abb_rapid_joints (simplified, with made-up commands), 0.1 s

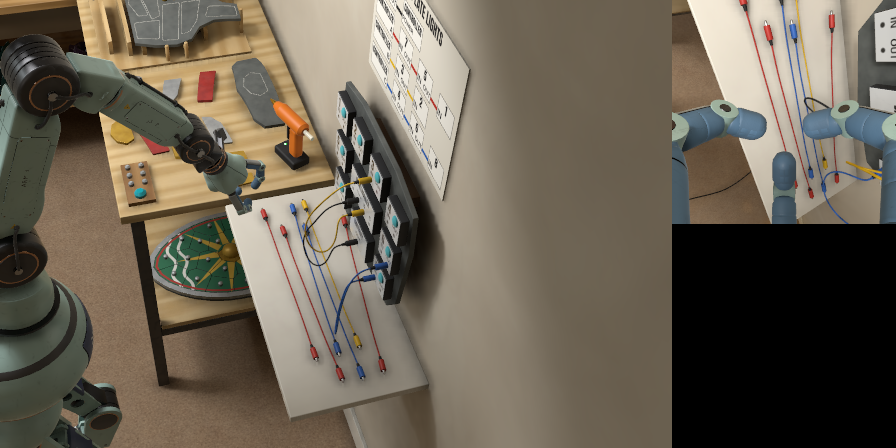R joints -13 9 127 1 10 54, 469 118 1041, 47 14 -87, 68 -68 26, 29, tips 0 -22 133, 20 12 133, -19 11 133. Torso joints 304. Base. Camera 168 -1186 2425, 24 63 -74, 95 -31 5
MoveAbsJ [-13.4,8.7,126.8,0.9,9.7,53.9], v10, fine, tool0;
g_MoveTo 29.2;
Set_thumb [0.0,-22.2,132.6];
Set_index [19.8,11.8,132.8];
Set_middle [-19.5,11.5,132.6];
Set_torso [303.7];
Set_base [0.0,0.0,0.0];

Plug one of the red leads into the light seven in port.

MoveAbsJ [-16.3,13.5,122.3,2.8,15.1,37.9], v300, fine, tool0;
g_MoveTo 29.3;
Set_thumb [0.0,-22.2,132.9];
Set_index [19.9,11.8,132.8];
Set_middle [-19.6,11.6,132.7];
Set_base [0.3,0.0,0.0];
